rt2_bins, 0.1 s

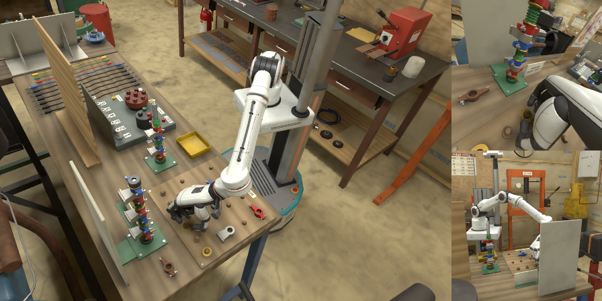R 612 542 14, 15 16 -98, 73 -68 0, 23, tips 23 35 154, 24 97 156, 9 62 106, -14 57 94, -30 56 85. Base. Camera 755 1105 983, -30 -64 -71, -93 35 8

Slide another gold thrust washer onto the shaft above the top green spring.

0 128 128 126 128 128 128 211 128 128 128 128 128 128 128 128 128 128 128 128 128 128 128 128 128 128
